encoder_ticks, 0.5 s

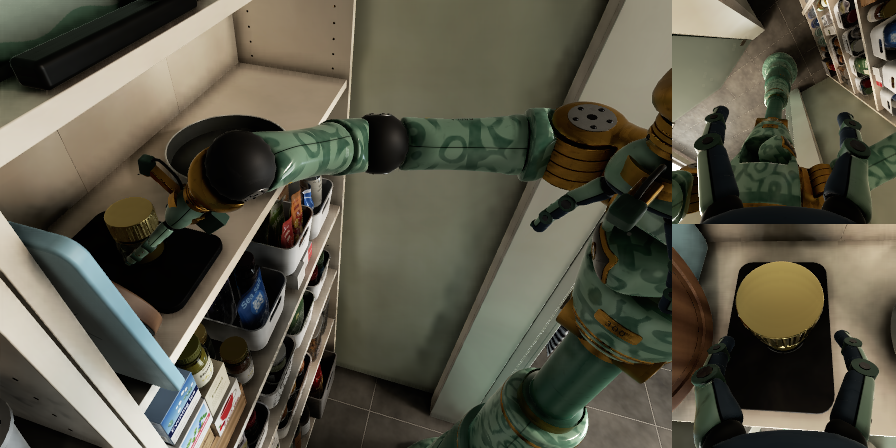R joints 79 49 -56 71 -149 89 -31, 532 -412 1502, 47 -56 -68, -77 -64 1, 80, tips 0 -46 96, 0 45 97. L joints 138 11 -98 83 -43 97 -17, 302 -40 1633, 0 0 -100, 0 -100 0, 83, tips 0 50 96, 0 -49 97. Torso joints 790. Camera 590 -6 1859, -47 -55 -69, -78 62 3
2950,2605,1413,2860,357,3066,1690,80,0,-46,96,0,45,97,3619,2169,933,2998,1555,3153,1849,83,0,50,96,0,-49,97,790

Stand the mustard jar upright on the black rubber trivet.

3011,2664,1333,3091,439,3217,1823,80,0,-46,96,0,46,97,3618,2168,932,2999,1554,3151,1849,83,0,50,96,0,-49,97,791
